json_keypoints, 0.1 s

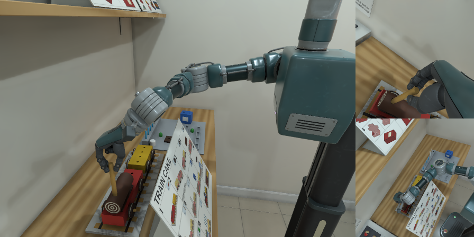R 526 266 221, 4 2 -100, 98 20 4, 7, tips 15 35 125, 24 58 126, 7 57 126, -9 41 62, -22 39 56. Base. Camera 191 674 615, 29 -86 -43, -94 -33 3
{"arm": {"points": [521.3, 263.5, 341.1, 512.8, 263.1, 220.7, 539.3, 268.5, 221.8], "thumb": [14.6, 35.3, 124.6], "index": [24.3, 57.8, 126.1], "middle": [6.7, 56.8, 125.6], "ring": [-9.5, 40.6, 62.0], "little": [-21.6, 39.3, 56.2]}, "base": [0.0, 0.0, 0.000]}

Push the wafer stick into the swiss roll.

{"arm": {"points": [521.0, 263.8, 339.6, 516.0, 264.0, 219.3, 535.6, 268.1, 220.2], "thumb": [14.4, 39.3, 123.6], "index": [23.6, 55.0, 125.3], "middle": [6.4, 55.6, 124.8], "ring": [-9.6, 40.6, 62.6], "little": [-21.4, 39.3, 56.1]}}
